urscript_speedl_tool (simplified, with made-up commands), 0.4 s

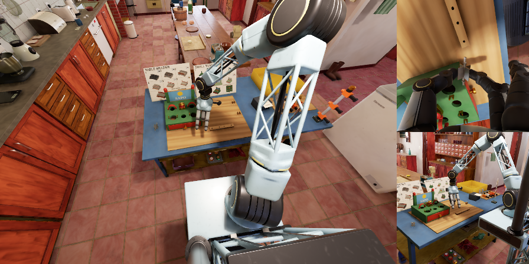R 43 718 635, 2 100 -1, -21 0 -98, 19, tips 0 -23 176, 30 106 170, 0 19 177, -30 107 170. Base. Camera 860, 0 82 57, 100 0 0

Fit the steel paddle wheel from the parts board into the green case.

speedl(in_tool([-0.171, -0.099, -0.025, 0.00, 0.01, -0.76]), a=5)
rq_move(249)
set_thumb([0.000, 0.000, 0.000])
set_index([0.000, 0.000, 0.000])
set_middle([0.000, 0.000, 0.000])
set_ring([0.000, 0.000, 0.000])
set_base([0.000, 0.000, 0.000])
